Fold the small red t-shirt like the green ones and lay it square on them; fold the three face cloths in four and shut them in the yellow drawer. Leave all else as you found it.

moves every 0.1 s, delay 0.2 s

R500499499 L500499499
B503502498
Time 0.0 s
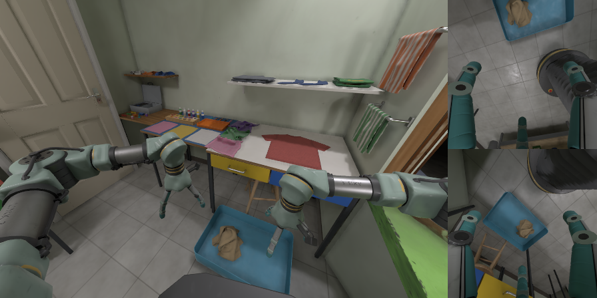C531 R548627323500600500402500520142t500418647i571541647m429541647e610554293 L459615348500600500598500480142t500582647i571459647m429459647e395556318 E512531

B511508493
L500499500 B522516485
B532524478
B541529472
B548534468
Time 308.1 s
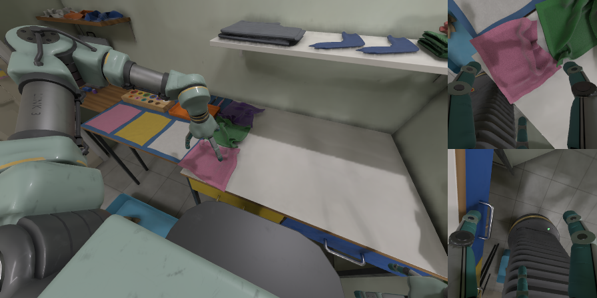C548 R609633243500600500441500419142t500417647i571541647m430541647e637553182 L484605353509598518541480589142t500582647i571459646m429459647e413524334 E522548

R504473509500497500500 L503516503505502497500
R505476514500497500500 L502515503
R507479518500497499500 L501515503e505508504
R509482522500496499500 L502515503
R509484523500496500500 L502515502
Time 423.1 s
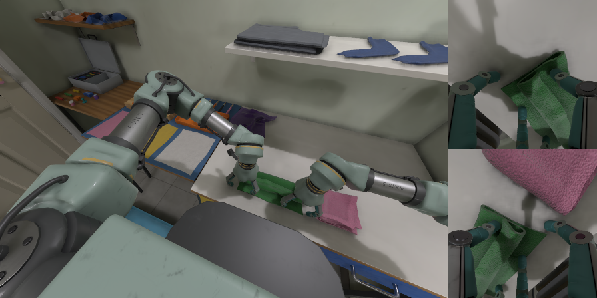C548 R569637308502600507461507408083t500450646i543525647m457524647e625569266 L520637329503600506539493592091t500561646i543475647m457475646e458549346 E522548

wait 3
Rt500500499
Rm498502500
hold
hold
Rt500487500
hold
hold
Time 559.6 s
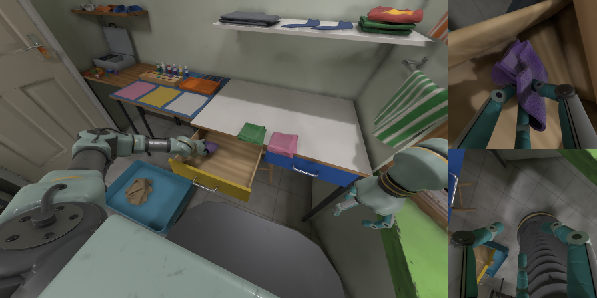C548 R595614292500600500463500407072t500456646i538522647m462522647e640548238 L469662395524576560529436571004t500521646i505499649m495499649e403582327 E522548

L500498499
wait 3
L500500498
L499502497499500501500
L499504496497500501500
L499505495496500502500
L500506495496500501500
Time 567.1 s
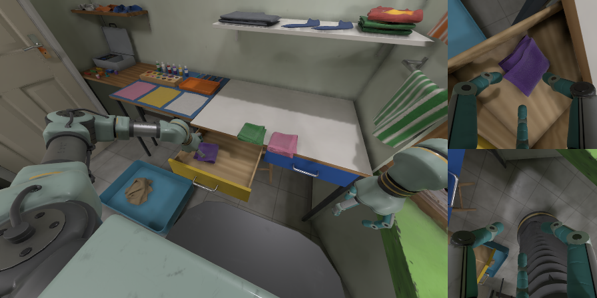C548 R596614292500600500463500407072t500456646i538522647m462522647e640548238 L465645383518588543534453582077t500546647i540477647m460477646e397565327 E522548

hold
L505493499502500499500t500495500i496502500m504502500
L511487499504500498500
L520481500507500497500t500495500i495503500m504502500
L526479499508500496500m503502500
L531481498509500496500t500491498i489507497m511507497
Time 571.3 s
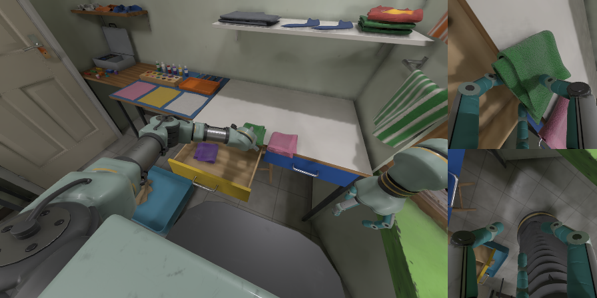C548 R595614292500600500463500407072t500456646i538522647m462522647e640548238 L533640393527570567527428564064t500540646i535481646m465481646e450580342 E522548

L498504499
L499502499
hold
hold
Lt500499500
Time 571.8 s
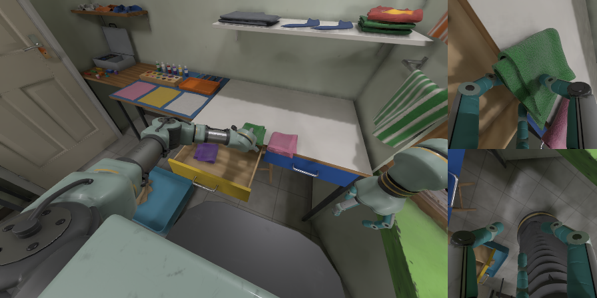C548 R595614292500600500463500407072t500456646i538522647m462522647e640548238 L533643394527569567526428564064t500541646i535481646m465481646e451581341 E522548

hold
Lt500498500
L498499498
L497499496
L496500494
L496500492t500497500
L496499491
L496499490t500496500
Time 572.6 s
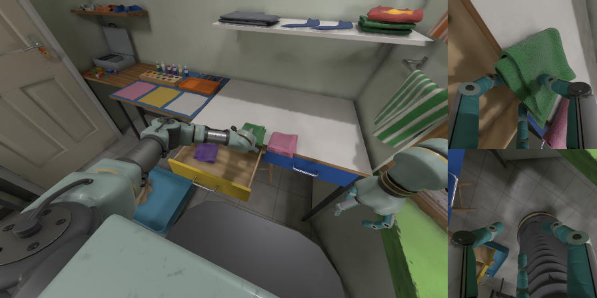C548 R595614292500600500463500407072t500456646i538522647m462522647e640548238 L533643393527569567526428564065t500542647i535481646m465481646e450582341 E522548

L496499491
L496500491
L496500492t500496499
L496500493
L497500494t500496499
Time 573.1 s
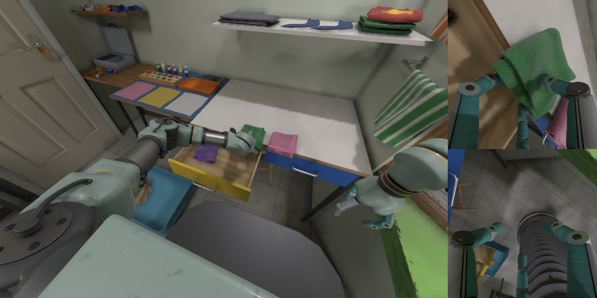C548 R595614292500600500463500407072t500456646i538522647m462522647e640548238 L532643389527569567526428564064t500541647i535481646m465481646e448582341 E522548

L497500496
L498500497
hold
hold
hold
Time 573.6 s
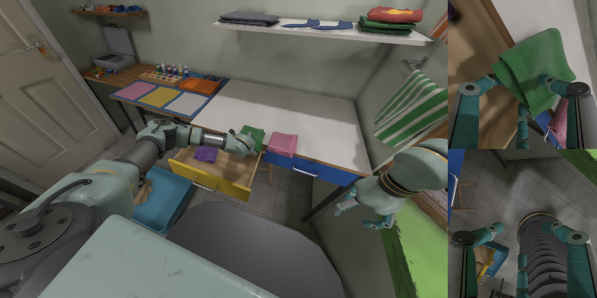C548 R595614292500600500463500407072t500456646i538522647m462522647e640548238 L531643387527569567526428564064t500540647i535481646m465481646e447583341 E522548

hold
L500497501t500494500i496502500m504502501
L500496503t500495500
L501495503t500495500i496502500
L501496503t500495500i496502500m505502500
L501496502t500495500i496502500m505503500
L500496502t500495500i496502500m505503500
L500496502t500495500i496502500m505503500
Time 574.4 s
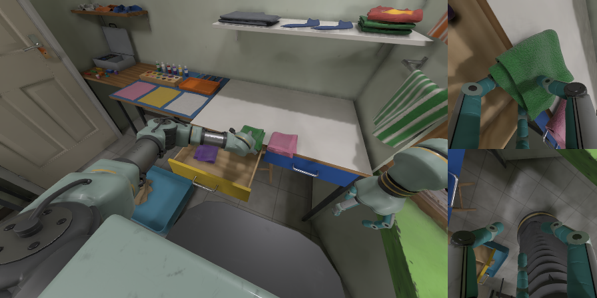C548 R595614292500600500463500407072t500456646i538522647m462522647e640548238 L531642388527569567527428564054t500535647i531483646m469483647e448582341 E522548

L500496503t500495500i496502500m505503500
L500496503t500495500i496502500m505503500
L500496502t500495500i496502500m505503500
L500496502t500495500i496502500m505503500
L500496502t500495500i496503500m505503500
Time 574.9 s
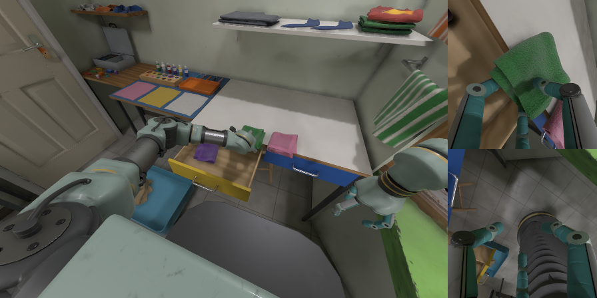C548 R595614292500600500463500407072t500456646i538522647m462522647e640548238 L531641390527569567526428564040t500528647i525485647m477487647e448581341 E522548

L500496502t500495500i496503500m506503500
L500496502t500495500i496503500m506503499
L501497502t500494500i496503500m506503499
L500497502t500494500i495503500m506503500
L500497501t500494500i495503500m505503500
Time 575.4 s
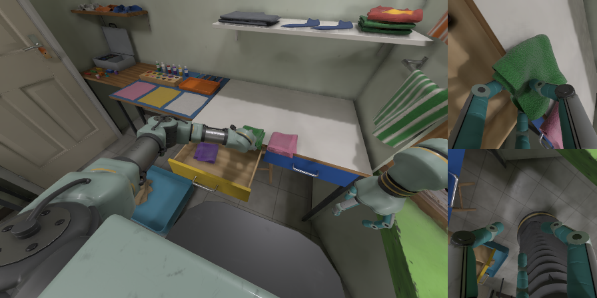C548 R595614292500600500463500407072t500456646i538522647m462522647e640548238 L532640391527569567527428564028t500522647i521488647m483490647e448580342 E522548

Lt500494499i495503499m505504499
Lt500493499i494504499m507505499
Lt500497499i494504499
Li494504499m503503498
Lt500495498i496502498m505504497
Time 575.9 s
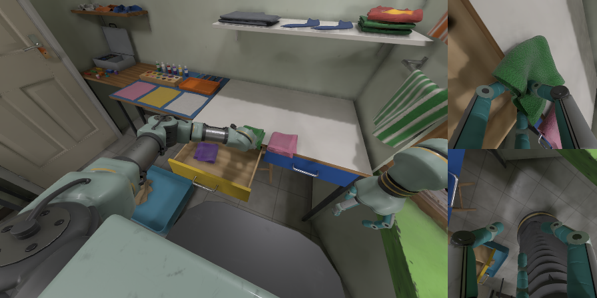C548 R595614292500600500463500407072t500456646i538522647m462522647e640548238 L532639391527569567527428564018t500517648i516490647m487492648e449579342 E522548

Lt500487494i488507493m514509491
Lt500480490i479512486m523514485
Lt500476487i475515482m528517480
Lt500478488i476514484m526516481
hold
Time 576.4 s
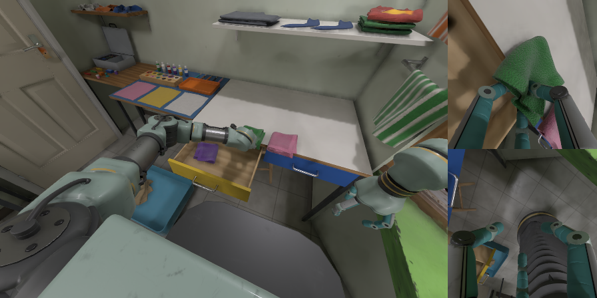C548 R595614292500600500463500407072t500456646i538522647m462522647e640548238 L532639391527569567527428564011t500515647i512492646m491494647e449579342 E522548

Li478513485
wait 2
L498497500e502497501
L498494499e501494502
L498490499
L498487498
L498485497
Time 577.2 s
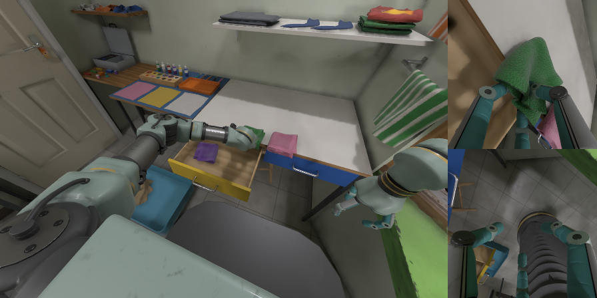C548 R595614292500600500463500407072t500456646i538522647m462522647e640548238 L532638391527569567527428564009t500514647i511493645m491494647e449578342 E522548

L497485496
L497485495501500499500
L496485495502500499500
L496487495503500499500
L496489496
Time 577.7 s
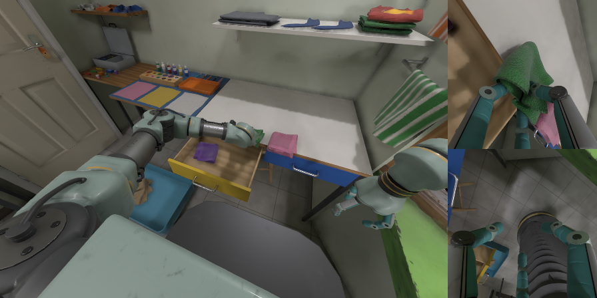C548 R595614292500600500463500407072t500456646i538522647m462522647e640548238 L531632390527569567526428564009t500514647i511493645m491494647e447575343 E522548

L496492497
L497493497501500499500
hold
hold
hold
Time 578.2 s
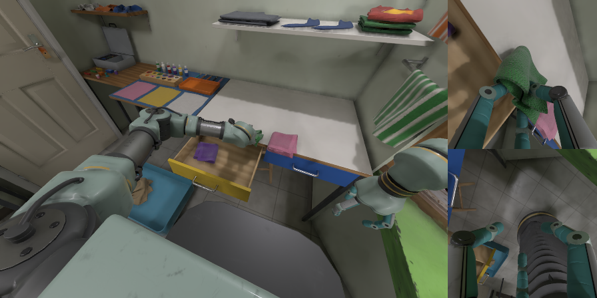C548 R595614292500600500463500407072t500456646i538522647m462522647e640548238 L530628388528567569525426562009t500514647i511493645m491494647e445574343 E522548

hold
hold
hold
L499499500
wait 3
L497497496
L494495492501500500500
L491493488502500499500
L489492485502500499500
L489493483502500499500
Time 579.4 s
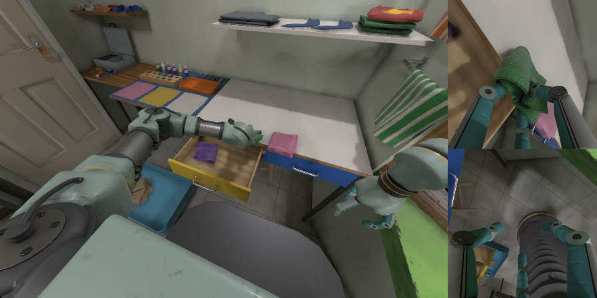C548 R595614292500600500463500407072t500456646i538522647m462522647e640548238 L530628388528567569525426562009t500514647i511493645m491494647e444574343 E522548

L489495483502500499500
L488499483502500499500
L488502483502500499500
L488504483502500499500
L489506484502500499500
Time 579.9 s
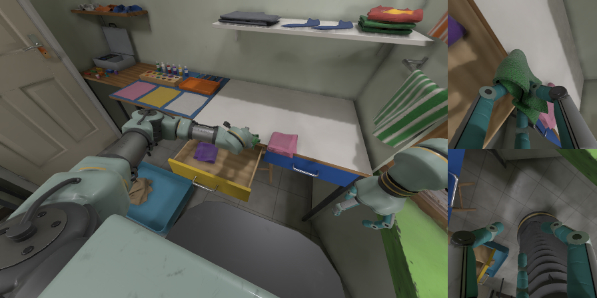C548 R595614292500600500463500407072t500456646i538522647m462522647e640548238 L525625381529564571524423559009t500514647i511493645m491494647e438575342 E522548

L491509487502500499500
L492512490503500499500
L494516494
L496518497502500499500
L498517498502500499500
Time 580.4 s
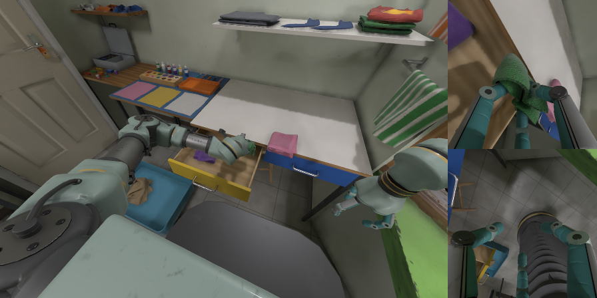C548 R595614292500600500463500407072t500456646i538522647m462522647e640548238 L520629374530561573523421557009t500514647i511493645m491494647e434579340 E522548

L499514499
L499510499
L499507499501500500500
hold
L499501499
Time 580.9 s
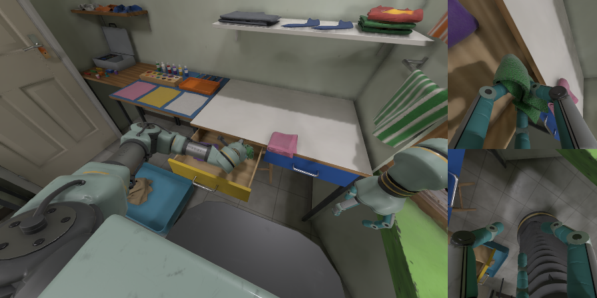C548 R595614292500600500463500407072t500456646i538522647m462522647e640548238 L520636374531559574523419555009t500514647i511493645m491494647e434585338 E522548

hold
hold
hold
hold
hold
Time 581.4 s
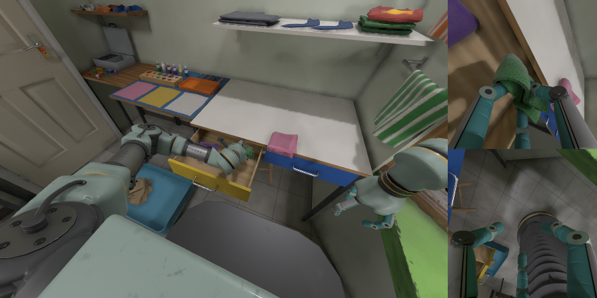C548 R595614292500600500463500407072t500456646i538522647m462522647e640548238 L519638374531559575523419554009t500514647i511493645m491494647e434585338 E522548

hold
hold
hold
hold
hold
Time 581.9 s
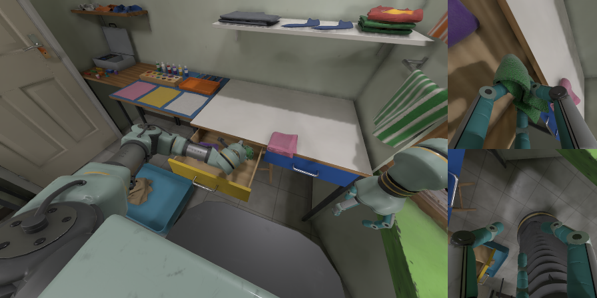C548 R595614292500600500463500407072t500456646i538522647m462522647e640548238 L519638374531559575523419554009t500514647i511493645m491494647e434585338 E522548

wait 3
L500501501
L501504503
L503508505501500499500
L504511506
L505512507
